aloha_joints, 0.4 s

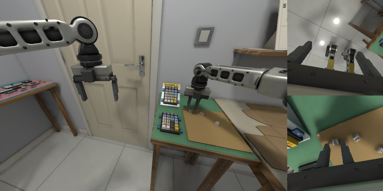R joints 103 34 -109 60 -74 86 46, 574 -274 36, 0 0 -100, -38 -92 0, 26. L joints 122 37 -101 91 115 -97 54, 447 164 172, 0 0 -100, 0 -100 0, 110. Torso joints 260. Base. Camera 131 0 354, 88 0 -48, 0 -100 0
[2.121, 0.638, -1.768, 1.597, 2.013, -1.698, 0.943, 1.00, 1.806, 0.588, -1.910, 1.041, -1.293, 1.495, 0.800, 0.24, 0.260, 0.000, 0.000, 0.000]

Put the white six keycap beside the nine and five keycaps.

[2.121, 0.638, -1.768, 1.597, 2.013, -1.698, 0.943, 1.00, 1.775, 0.595, -1.914, 1.056, -1.308, 1.457, 0.795, 0.24, 0.260, 0.000, 0.000, 0.000]
